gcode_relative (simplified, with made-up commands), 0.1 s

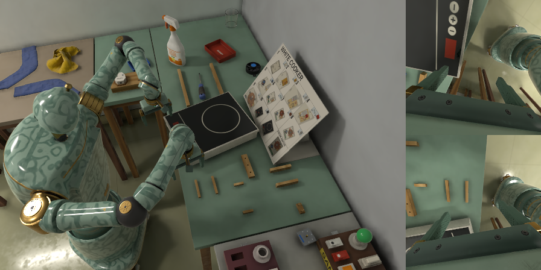R 541 12 144, 2 -4 -100, -85 -53 0, 110. L 375 279 141, -2 3 -100, -85 -52 0, 110. Base. Camera 694 -586 1159, -8 60 -79, 100 8 -5

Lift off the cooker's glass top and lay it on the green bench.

M100 (base) 10.1 13.6 -0.1
